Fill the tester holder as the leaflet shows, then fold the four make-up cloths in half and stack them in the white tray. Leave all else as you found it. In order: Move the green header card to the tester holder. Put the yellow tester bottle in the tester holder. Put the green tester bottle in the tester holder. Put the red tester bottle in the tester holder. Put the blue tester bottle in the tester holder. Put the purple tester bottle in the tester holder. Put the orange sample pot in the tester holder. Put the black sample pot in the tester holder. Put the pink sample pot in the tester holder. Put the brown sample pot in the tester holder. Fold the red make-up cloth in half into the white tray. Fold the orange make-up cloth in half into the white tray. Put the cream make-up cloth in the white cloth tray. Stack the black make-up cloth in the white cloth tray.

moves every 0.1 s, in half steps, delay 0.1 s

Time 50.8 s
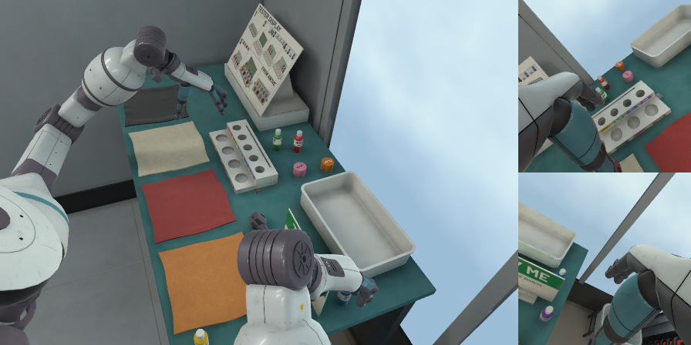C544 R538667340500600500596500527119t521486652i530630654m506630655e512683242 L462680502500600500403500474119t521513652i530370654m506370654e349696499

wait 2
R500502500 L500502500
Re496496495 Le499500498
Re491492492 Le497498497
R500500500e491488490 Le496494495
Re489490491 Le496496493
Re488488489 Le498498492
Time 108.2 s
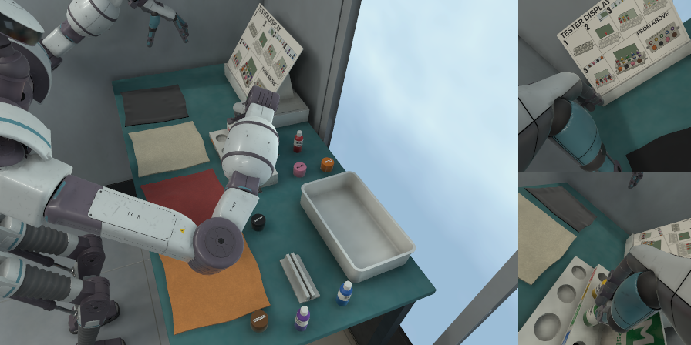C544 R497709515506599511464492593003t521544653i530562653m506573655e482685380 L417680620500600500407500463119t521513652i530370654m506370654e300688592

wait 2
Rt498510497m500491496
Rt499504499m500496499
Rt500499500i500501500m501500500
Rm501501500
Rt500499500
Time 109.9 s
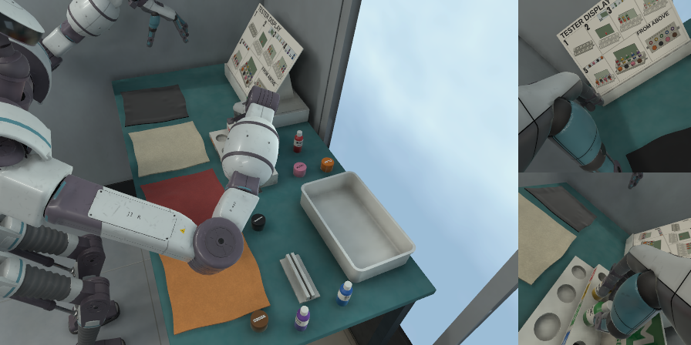C544 R497709515506599511464492593028t521534653i530583655m506582654e482685380 L417680620500600500407500463119t521513652i530370654m506370654e300688592

R498472499t500494500i500506500m500506500
R498454501
R498442501
R498430499
R498424499
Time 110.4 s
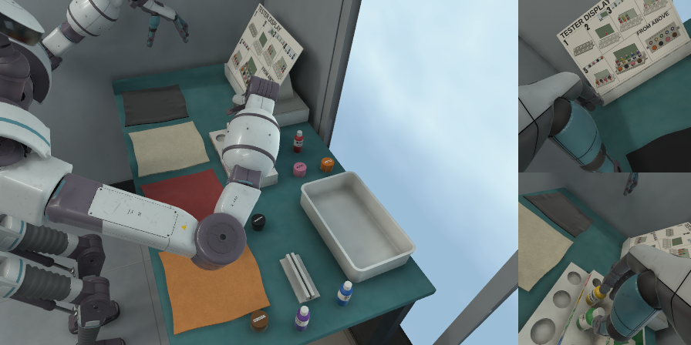C544 R497697515506599511464492593040t521528653i530588655m506588654e484680381 L417680620500600500407500463119t521513652i530370654m506370654e300688592

R498420499
R502424501
R523432506498500501500
R543448512498500499500
R561470515497500497500
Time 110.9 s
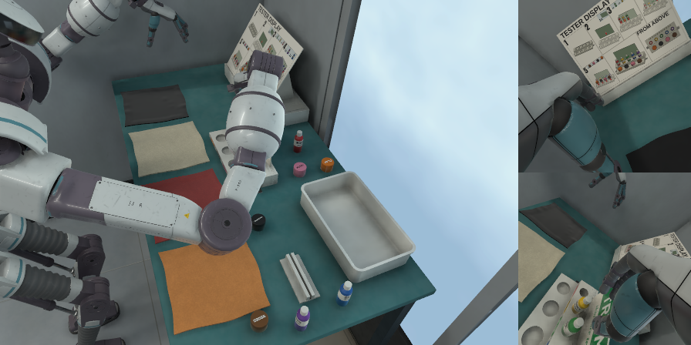C544 R501679516506599510464493593040t521528653i530588655m506588654e488670386 L417680620500600500407500463119t521513652i530370654m506370654e300688592

R570488519497500497500
R577498519497500497500
R577498521497500497500e508472539
R577498519497500497500e508468539
R577498519497500497500
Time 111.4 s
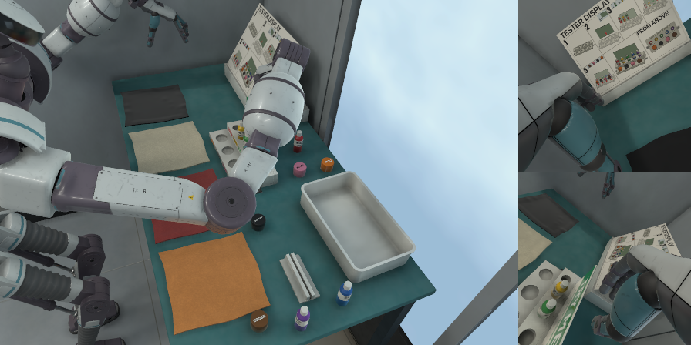C544 R520677521508599508464496593040t521528653i530588655m506588654e490664397 L417680620500600500407500463119t521513652i530370654m506370654e300688592

R577500519496500495500
R575504520496500495500
R573514520496500495500
R570526519496502495500
R559542516
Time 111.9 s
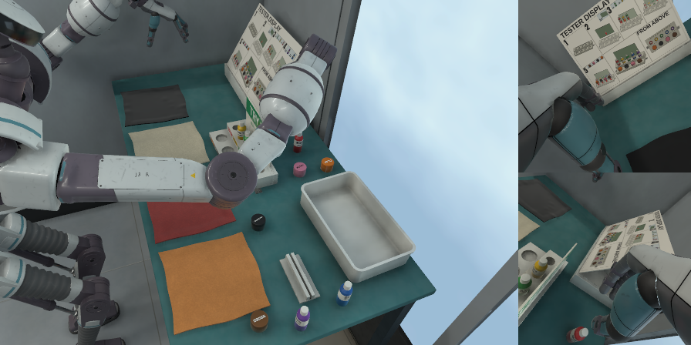C544 R539680526510599504463499593040t521528653i530588655m506588654e489658410 L417680620500600500407500463119t521513652i530370654m506370654e300688592

R545558510499500496500
R526572505e493522511
R511576503e493530498
R502572499
R499566498
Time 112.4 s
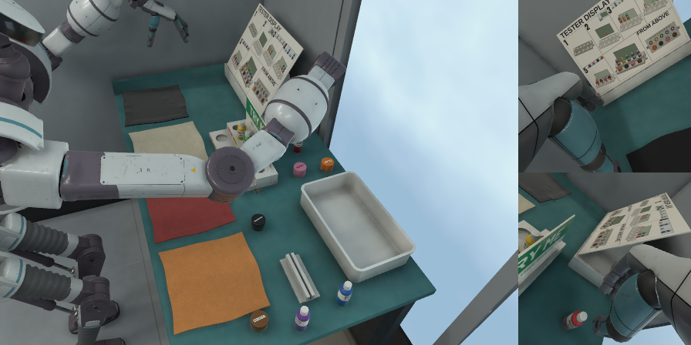C544 R545697527511599504463500593040t521528653i530588655m506588654e488663414 L417680620500600500407500463119t521513652i530370654m506370654e300688592

R500552500
R500536500
R500520500
hold
hold
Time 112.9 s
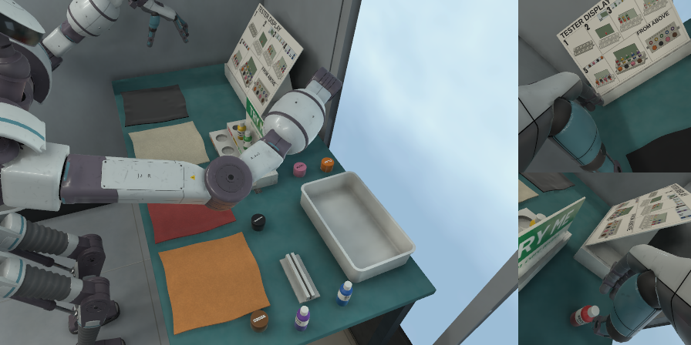C544 R545705527511599504463500593040t521528653i530588655m506588654e487667414 L417680620500600500407500463119t521513652i530370654m506370654e300688592

hold
R501504502t500504500i500497500m500497500
R501510502t500505500i500495500m500495500
R501516502t500505500
R502520501t500501500i500499500m499500500
R502524501t500505499i500497499m500499499
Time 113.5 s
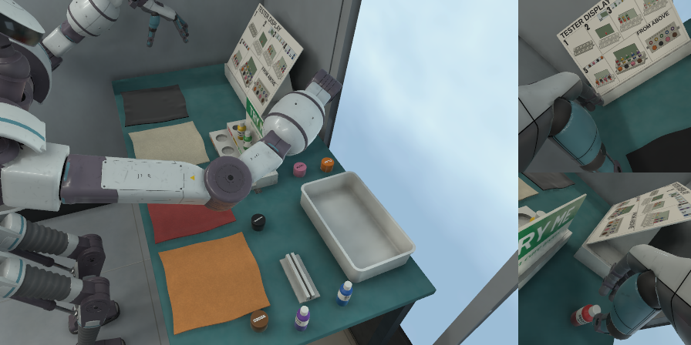C544 R545708527511599504463500593031t522533653i530584655m506584654e486669414 L417680620500600500407500463119t521513652i530370654m506370654e300688592

R501528502t500501500i500498500m500498500
R501528502502500499500t500503500i500497500m500498500
R500524500t501507498i500495499m500497499
R502518499t500499500i499500500m499500500
R500512500i500502500m500500501
